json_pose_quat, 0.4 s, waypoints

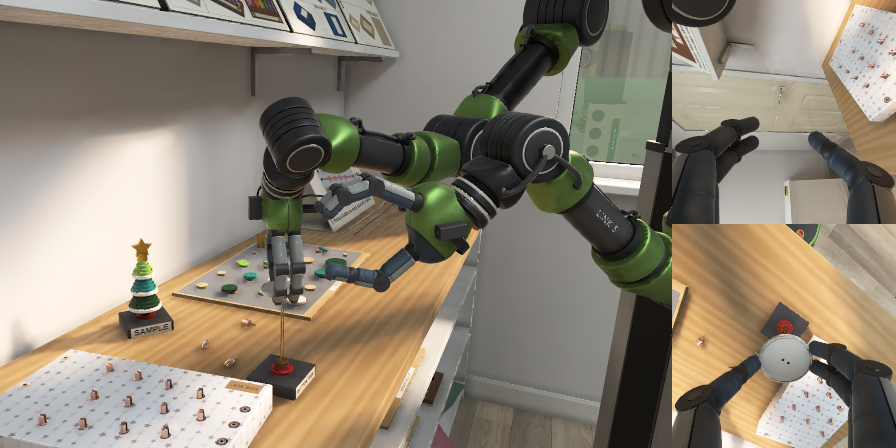R 583 138 960, 0 0 -100, -32 95 0, 50, tips 0 -33 145, 12 34 146, -12 34 147. L 507 338 1092, 96 26 -13, -13 -3 -99, 53, tips 0 35 145, 12 -35 146, -12 -35 146. Base. Camera 512 907 1265, -1 -96 -26, -100 0 4
{"right": {"position": [0.583, 0.138, 0.960], "rotation": [0.000, 0.160, -0.987, -0.001], "gripper": 0.050, "thumb": [0.000, -0.033, 0.145], "index": [0.012, 0.034, 0.146], "middle": [-0.012, 0.034, 0.147]}, "left": {"position": [0.507, 0.338, 1.092], "rotation": [0.524, -0.597, 0.457, -0.401], "gripper": 0.053, "thumb": [0.000, 0.035, 0.145], "index": [0.012, -0.035, 0.146], "middle": [-0.012, -0.035, 0.146]}, "base": [0.000, 0.000, 0.000]}

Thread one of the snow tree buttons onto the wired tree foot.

{"right": {"position": [0.581, 0.136, 0.950], "rotation": [-0.001, 0.168, -0.986, 0.001], "gripper": 0.036, "thumb": [0.000, -0.017, 0.141], "index": [0.012, 0.020, 0.144], "middle": [-0.012, 0.019, 0.144]}, "left": {"position": [0.506, 0.337, 1.092], "rotation": [0.519, -0.599, 0.460, -0.401], "thumb": [0.000, 0.036, 0.145], "index": [0.012, -0.034, 0.146], "middle": [-0.012, -0.034, 0.146]}, "base": [-0.001, 0.000, 0.001]}
